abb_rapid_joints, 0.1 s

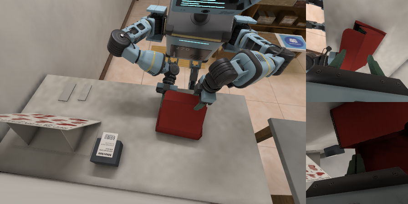R joints 137 25 -122 128 -161 92 124, 555 -108 108, 93 -5 -36, 7 100 5, 2. L joints 139 16 -88 74 -69 95 -23, 559 41 219, -6 -15 -99, 99 11 -8, 65. Torso joints 318. Base. Camera 945 -92 770, -52 -9 -85, -20 98 1
T_ROB_R: MoveAbsJ [137.0,24.8,-121.9,128.4,-160.5,91.8,124.4], vmax, fine, tool0;
T_ROB_R: g_MoveTo 2.2;
T_ROB_L: MoveAbsJ [139.3,16.2,-88.4,74.1,-69.0,94.7,-23.3], vmax, fine, tool0;
T_ROB_L: g_MoveTo 65.5;
Set_torso [317.7];
Set_base [0.0,0.0,0.0];

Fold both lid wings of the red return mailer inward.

T_ROB_R: MoveAbsJ [136.9,24.8,-122.0,128.2,-160.5,91.7,124.4], vmax, fine, tool0;
T_ROB_R: g_MoveTo 0.0;
T_ROB_L: MoveAbsJ [136.5,14.6,-88.2,72.5,-70.0,93.6,-29.8], vmax, fine, tool0;
